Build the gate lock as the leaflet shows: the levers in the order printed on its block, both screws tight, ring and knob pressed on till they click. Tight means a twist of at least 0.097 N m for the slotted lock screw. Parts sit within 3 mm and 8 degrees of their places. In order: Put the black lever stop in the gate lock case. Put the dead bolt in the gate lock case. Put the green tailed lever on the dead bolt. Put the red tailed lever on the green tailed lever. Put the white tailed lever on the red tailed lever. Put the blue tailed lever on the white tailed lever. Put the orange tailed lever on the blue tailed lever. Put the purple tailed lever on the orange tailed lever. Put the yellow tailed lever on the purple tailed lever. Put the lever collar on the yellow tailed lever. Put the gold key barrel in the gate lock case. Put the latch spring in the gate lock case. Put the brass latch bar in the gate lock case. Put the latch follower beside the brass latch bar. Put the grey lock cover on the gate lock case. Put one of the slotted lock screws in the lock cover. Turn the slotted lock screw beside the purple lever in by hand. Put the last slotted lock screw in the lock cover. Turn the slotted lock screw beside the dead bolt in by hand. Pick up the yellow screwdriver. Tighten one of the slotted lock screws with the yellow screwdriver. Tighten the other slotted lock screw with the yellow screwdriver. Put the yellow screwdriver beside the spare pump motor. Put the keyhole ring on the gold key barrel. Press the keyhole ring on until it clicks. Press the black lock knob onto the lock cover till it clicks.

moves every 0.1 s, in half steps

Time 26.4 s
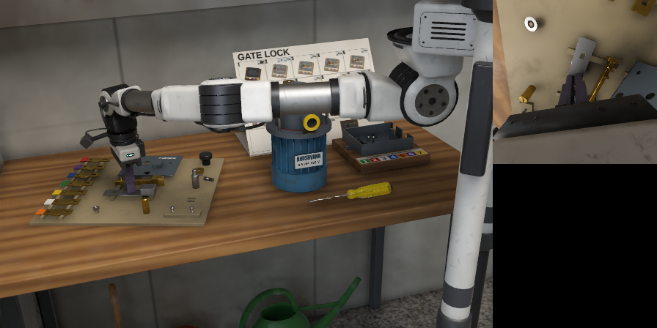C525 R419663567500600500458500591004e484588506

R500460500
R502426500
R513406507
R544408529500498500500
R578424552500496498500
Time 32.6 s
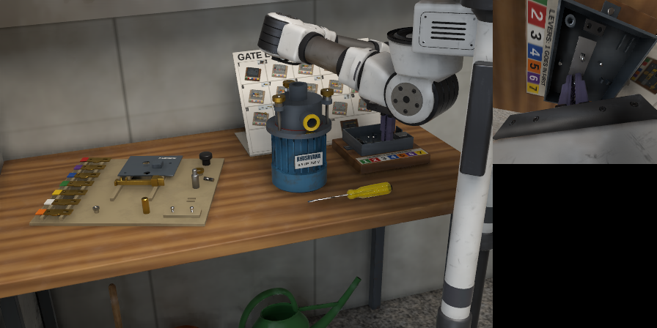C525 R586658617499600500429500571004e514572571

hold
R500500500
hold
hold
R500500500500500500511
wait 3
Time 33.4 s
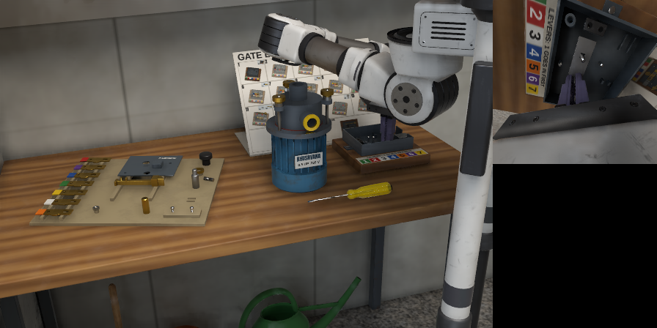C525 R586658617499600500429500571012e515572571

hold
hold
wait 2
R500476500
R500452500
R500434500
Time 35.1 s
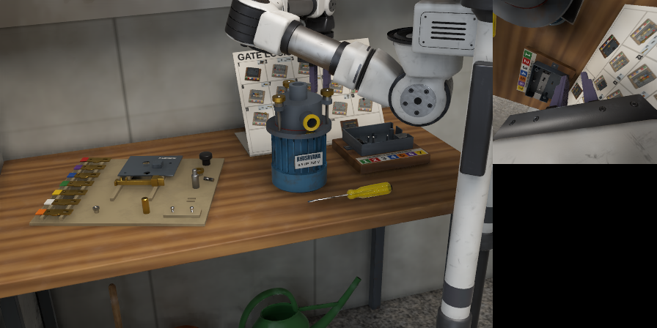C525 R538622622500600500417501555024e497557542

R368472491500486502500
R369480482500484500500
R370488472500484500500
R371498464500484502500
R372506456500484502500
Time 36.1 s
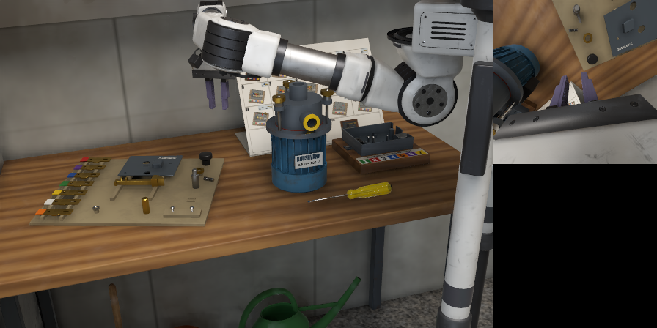C525 R475623601501600500405500530024e487563511

R399548425500486502500
R401552425500486500500
R403554424500486500500
R403556424500484502500
R408556430500486502500
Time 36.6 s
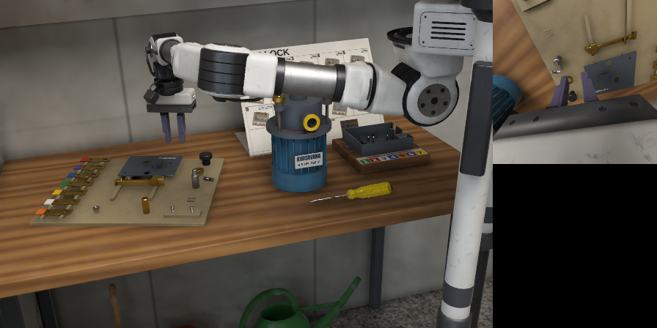C525 R445639579500600500401500515024e485572499

R428564446500490500500
R450570463500492500500
R474564483
R493550495
R500528500
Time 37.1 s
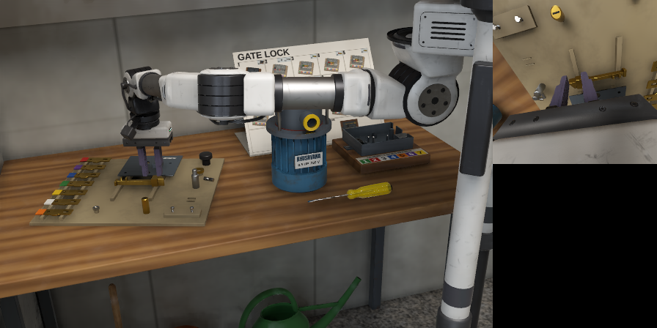C525 R434655570501600500400501509024e484581497

hold
hold
hold
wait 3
R500520500
R498538500
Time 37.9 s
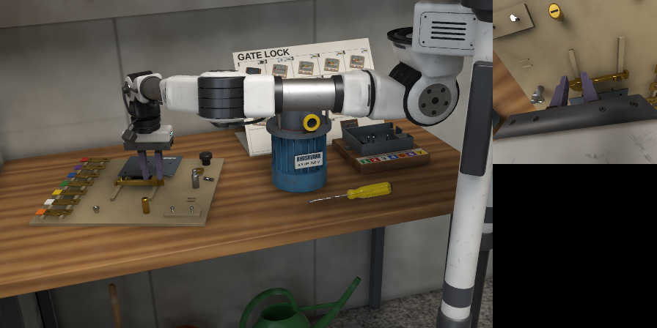C525 R434658570500600500400500509024e484582498

R498540500
R498530502
R500524500
R500520500
R500512500
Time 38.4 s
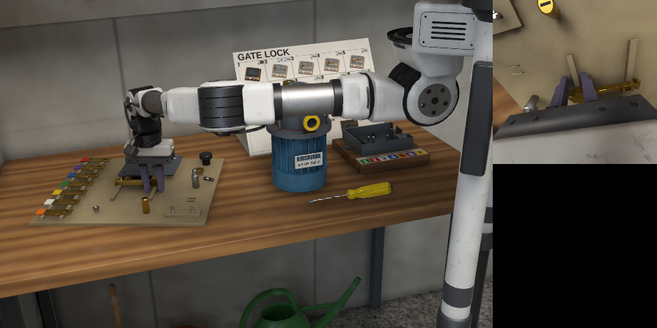C525 R433665570500600500400500509024e484587499

hold
hold
R500500500500500500476
hold
hold
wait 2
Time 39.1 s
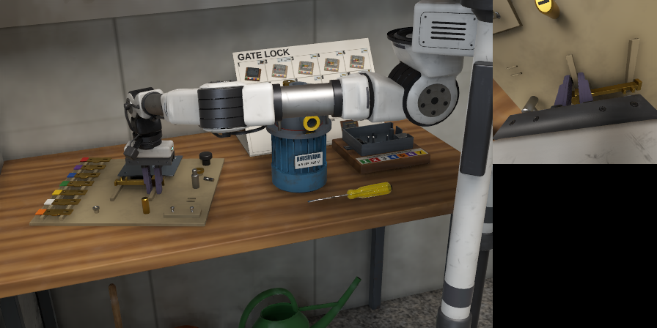C525 R433666571500600500400500509010e484587499

hold
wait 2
R506500497
R511500495
R521500490
R527500487
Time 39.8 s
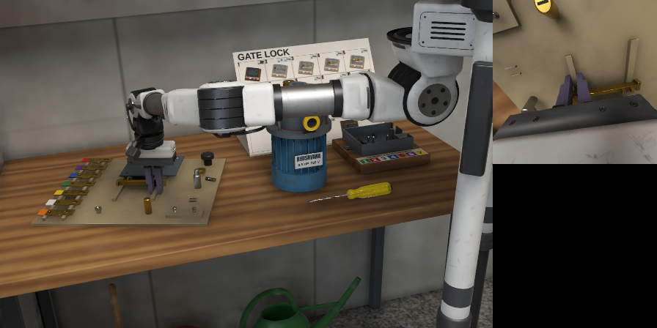C525 R435666570500600501400500509010e484586497

R528500485
R530500483
R532500480
R534500482
R534500482
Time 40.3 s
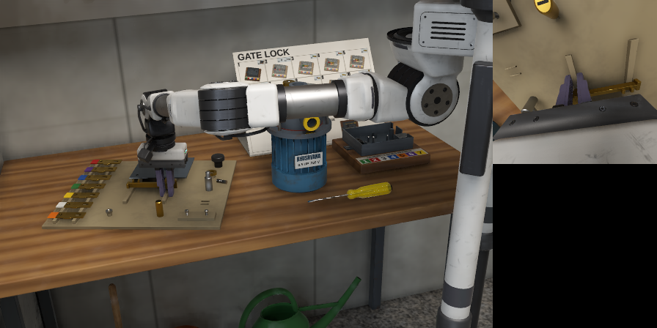C525 R442666566500600501400499509010e485585489

R534500482
R534500482
R534500482
R534500482
R534500482
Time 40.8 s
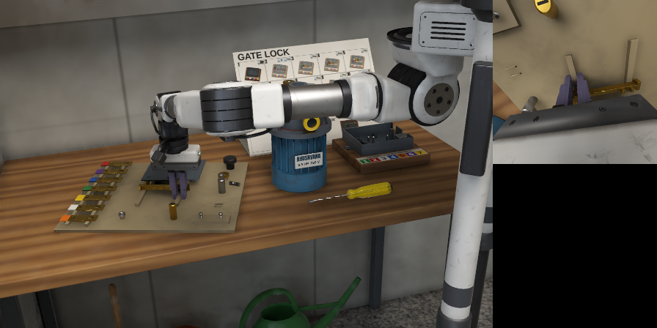C525 R451666562500600501400499509010e487583482

R534502482
R532502482
R526502485
R521502488
R513502492
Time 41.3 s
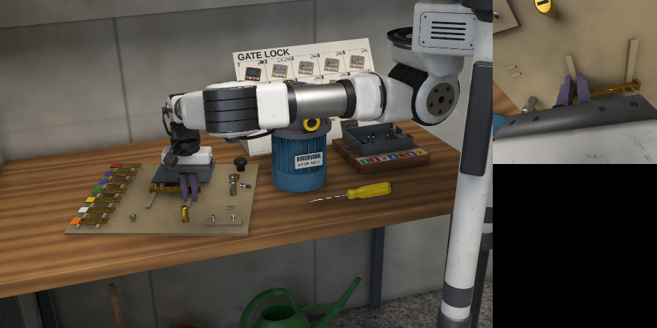C525 R457666558499600501400499509010e488581477

R508502495
hold
hold
R500500500500500500500
hold
hold
hold
R500500500500500500512
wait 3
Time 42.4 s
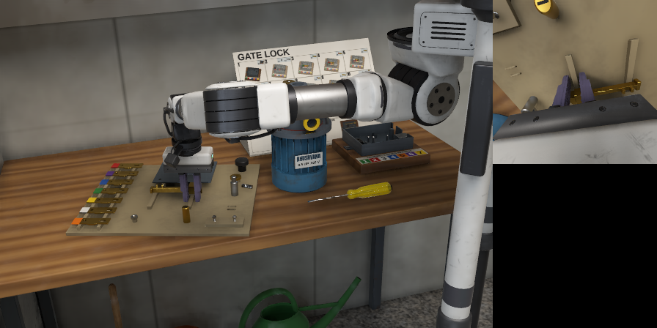C525 R458666558500600501400499509022e488581477

hold
hold
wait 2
R502480498498500500500
R502458498498502500512
R486444502498516500500
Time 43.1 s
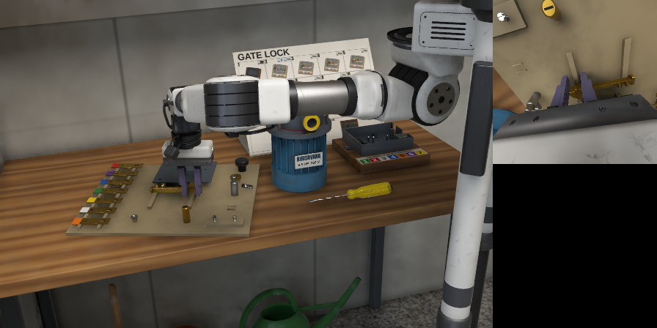C525 R458660558499600500401499511022e489578477

R463444508496534502500
R434456517493558507500
R408472520491578511500
R398480523491588511500
R396480524491590511500
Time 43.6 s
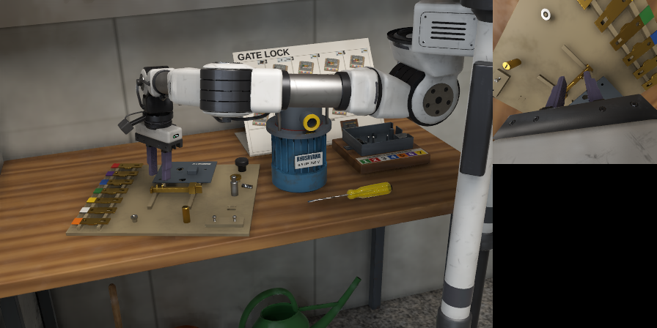C525 R439652562493600497421496562034e486575487

R396480526491590513500
R394480526491590513500
R396480528491590513500
R404486525491584513500
R430508518493562511500
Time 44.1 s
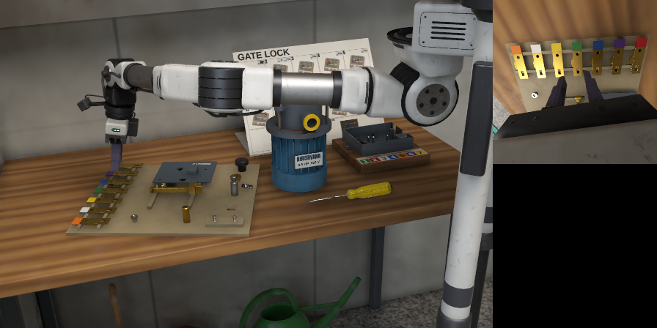C525 R410647569480598501497499600034e484579503

R455530511495538507500
R479544506498518504500
R492542503
R500526500
hold
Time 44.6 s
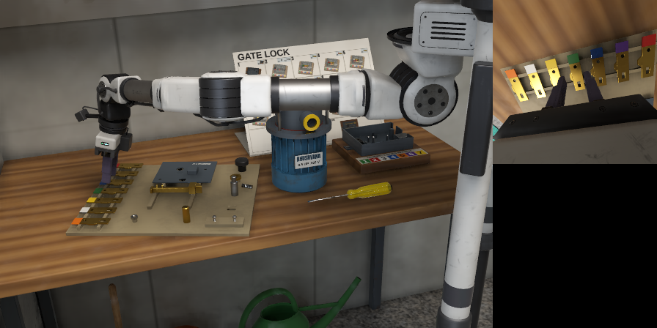C525 R406655570478598502509500600034e484585508

hold
hold
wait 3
R486516504
R472530505500498498500
R472536505
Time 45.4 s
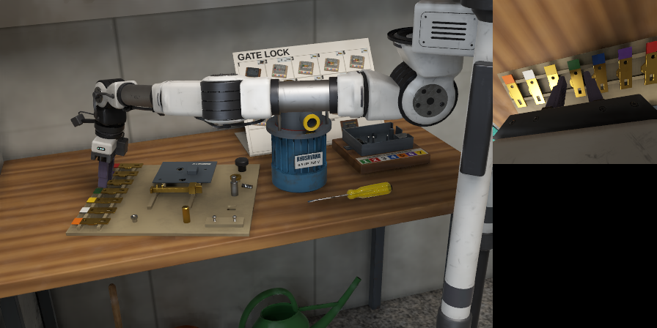C525 R404658570479598502509500600034e484588512

R476532505
R486526502
R494520501
R500512500
hold
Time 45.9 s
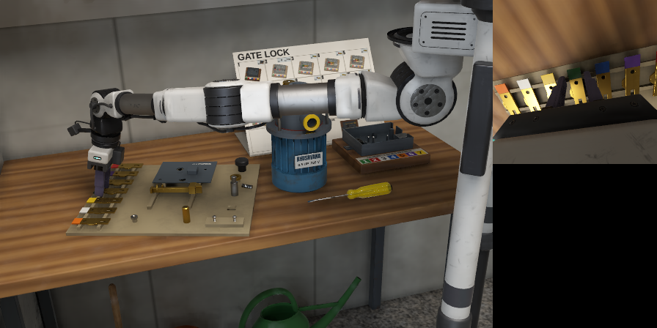C525 R400664571479598502508500600034e485592518

hold
R500502500500500500466
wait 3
R500502502
hold
hold
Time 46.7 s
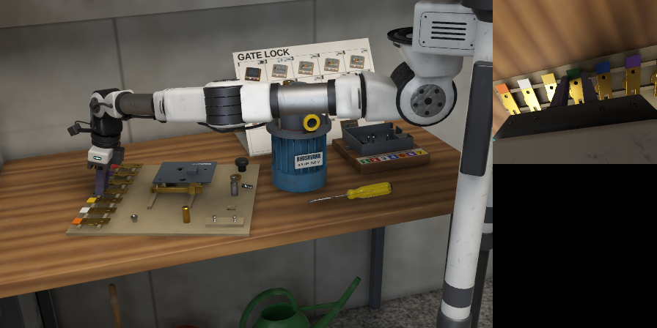C525 R400664571479598501508500600023e485592518

hold
R500484502
R500464502
R500434500
R506416503
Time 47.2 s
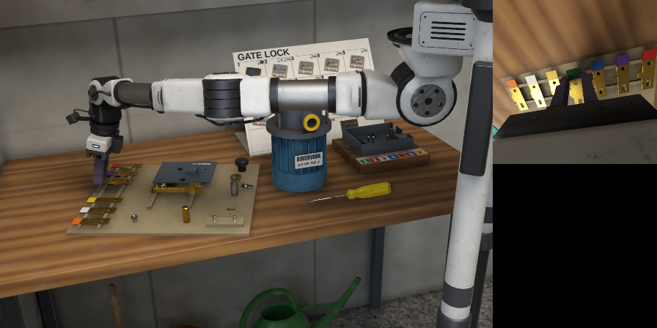C525 R401654571479598502508500600023e485588517

R535416522500498498500
R568432547500496498500
R592454564498494500500
R605472573500494500500
R611482576500494498500
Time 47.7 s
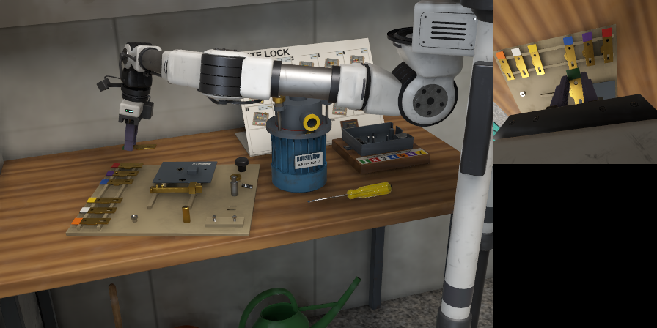C525 R421641586478598501504500600023e485576512

R613482576500492498500
R613482576500492498500
R615482574500494498500
R615482572500494498500
R615480572500494498500
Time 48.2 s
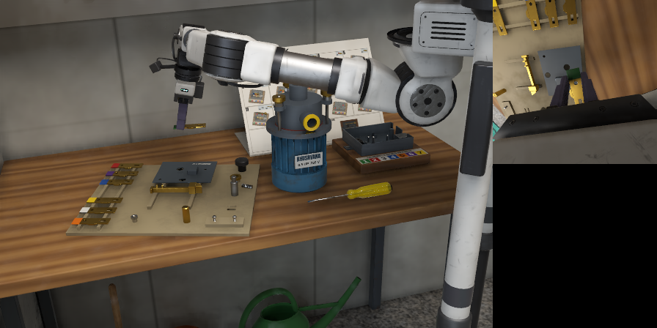C525 R452635606479598499497501600023e487569519

R616482567500494498500
R618484565500494500500
R620486563500492500500
R621488559
R623492553500494498500
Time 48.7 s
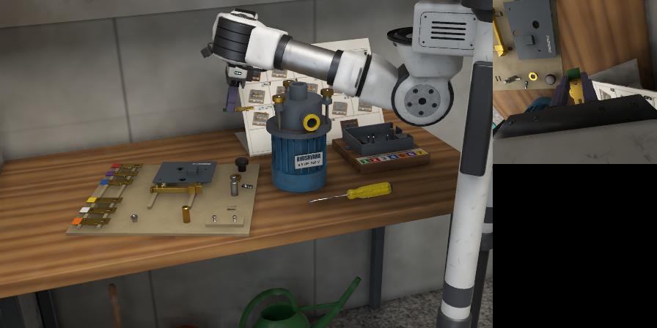C525 R484632623479598497492501600023e491565533

R624494548502492498500
R629498542502492500500
R630502532500494500500
R633508521500494500500
R634514511500494498500
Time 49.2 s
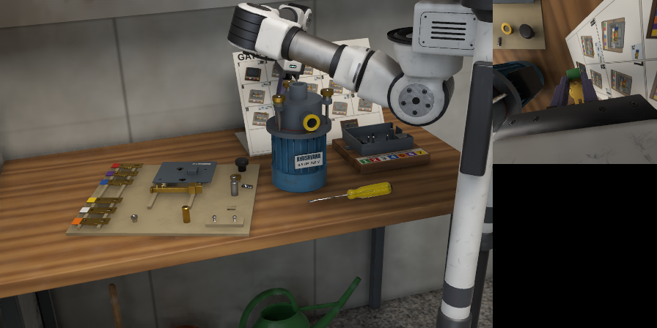C525 R518632632479598497485500599023e499563549

R633520499500494498500
R631524487500492498500
R628526472500492500500
R626528460500494500500
R621530450500494498500
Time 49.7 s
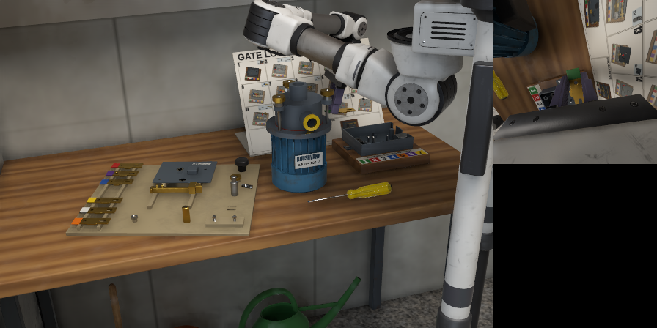C525 R553639626479598496479500598023e507563561

R614530443498494498500
R600528444498494498500
R583528452500494498500
R549534470
R519538488
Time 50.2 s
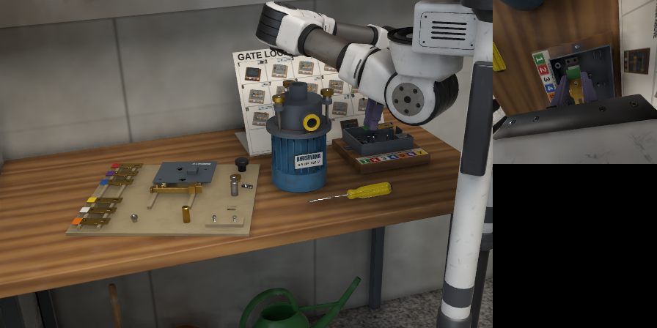C525 R574647614480598495474500597023e513566569

R504526498
R500510500
hold
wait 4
R502502500
R502506500500502500500
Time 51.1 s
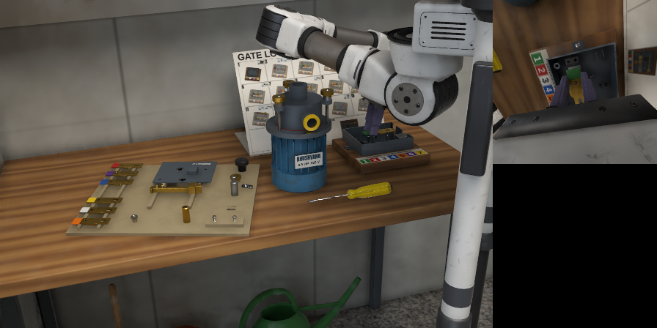C525 R574650614480598495474500597023e514568569

R502508500502502498500
R502510500
R500510500
R500512500
R500512500
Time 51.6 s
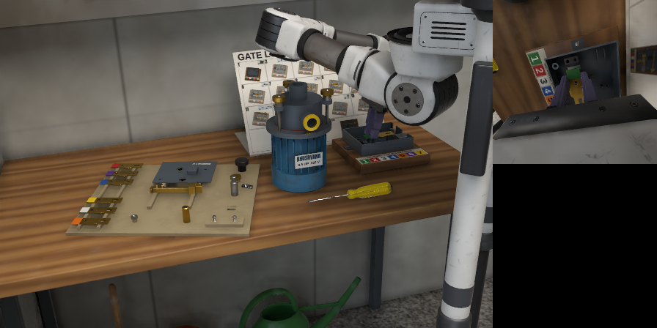C525 R574653614481598495475500597023e513569569

R500510500
R500510500
R500510500
R500510500
R500510500
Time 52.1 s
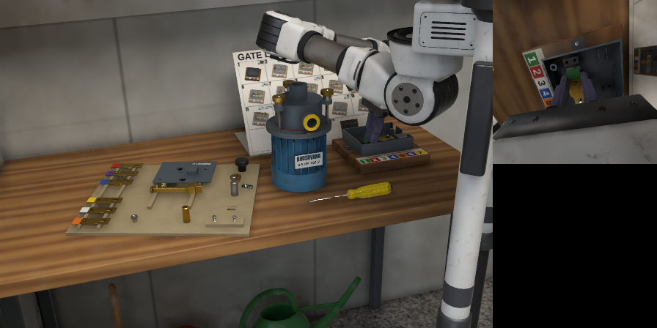C525 R575656614481598495475500597023e513571570

R500510500
R500510500
R500512500
R500512500
R500508500
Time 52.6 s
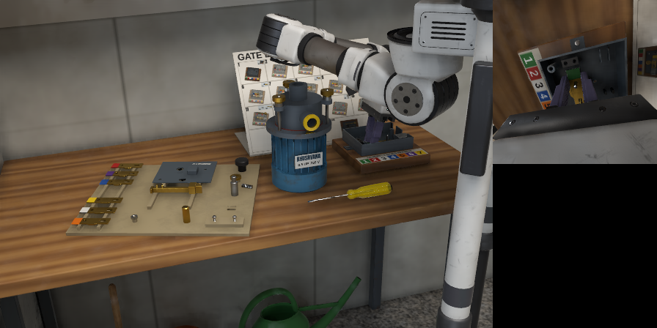C525 R574659614481598495475500597023e514573571

hold
hold
R500502500500500500510
R500502500500500500506
hold
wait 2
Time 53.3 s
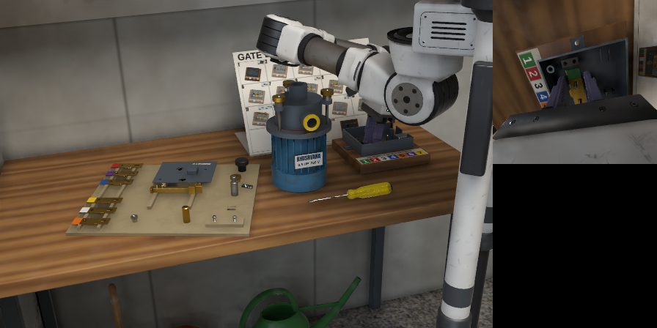C525 R575659614481598495475500597029e514573571

hold
hold
hold
R500476500
R500450500
R500434500
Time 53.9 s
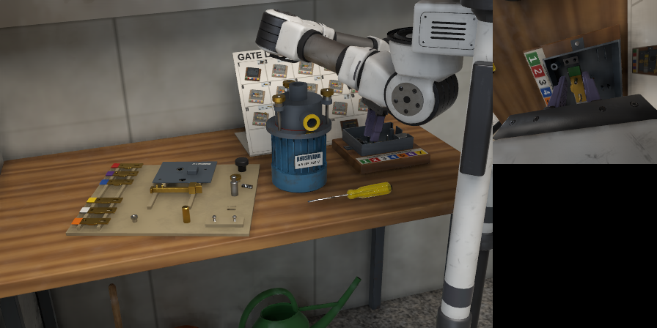C525 R575652614481598496475500597029e513570570

R494432503500500500504
R462438522498502502500
R426446542498504502500
R400460556500506502500
R384470559500508502500
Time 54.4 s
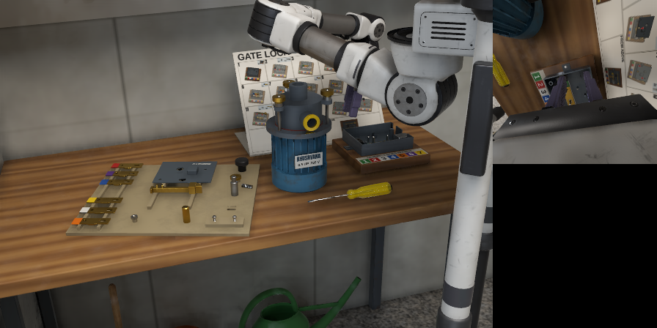C525 R558638623480598496479500598033e509563563

R375474554500508502500
R372476546500508504500
R369476535500508504500
R366478521500508504500
R364482507500508504500
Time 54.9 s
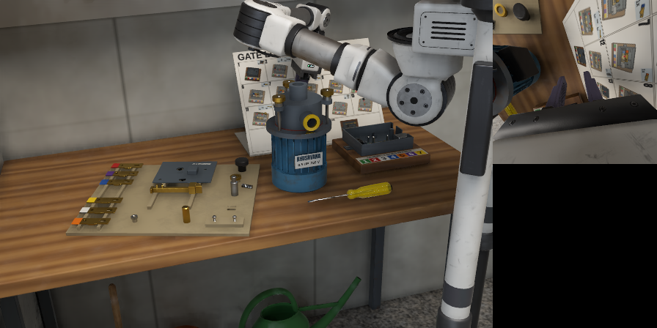C525 R523632632478597497486500599033e502562553

R362488493500510504500
R363494481500510504500
R366500473500508504500
R367506467500508504500
R369510462500508504500
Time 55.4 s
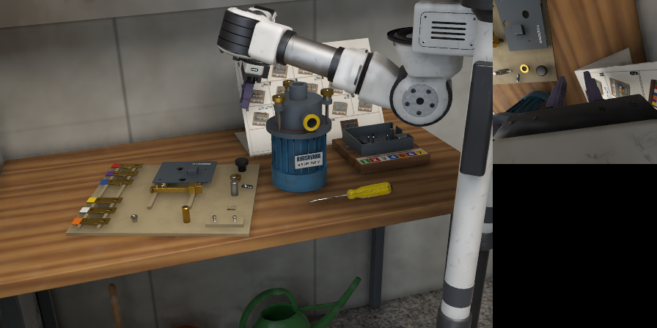C525 R486631626475597499495500600033e494563539

R369516460500508502500
R369518460500508502500
R369522462500508504500
R371526464500508504500
R369528466498508504500
